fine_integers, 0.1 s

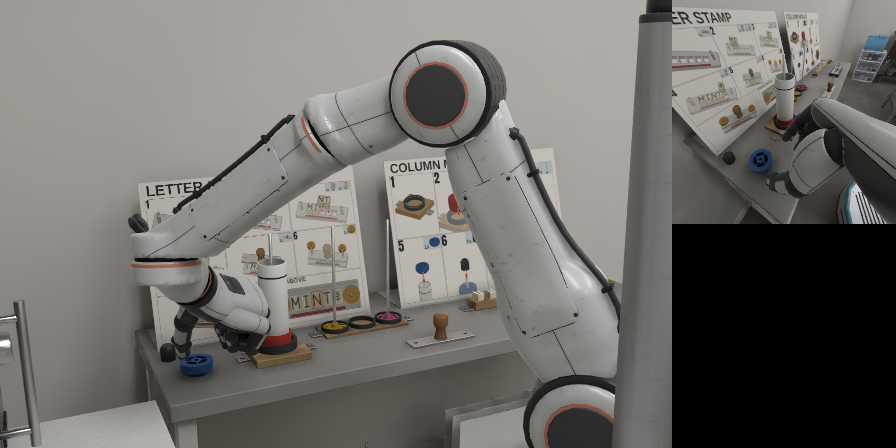R 678 30 72, 57 -9 -82, -14 -99 0, 45, tips 21 21 177, 21 112 179, 9 62 105, -14 58 94, -30 55 85. Camera -251 672 515, 69 -69 -23, -71 -70 -2
67820,3030,7157,29442,-2120,9254,4453,2082,2112,17690,2123,11181,17861,888,6210,10524,-1425,5753,9402,-3047,5547,8477

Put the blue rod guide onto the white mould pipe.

68179,2964,6779,29444,-2109,9251,4474,2098,2148,17689,2124,11205,17863,875,6187,10474,-1429,5754,9368,-3015,5554,8480
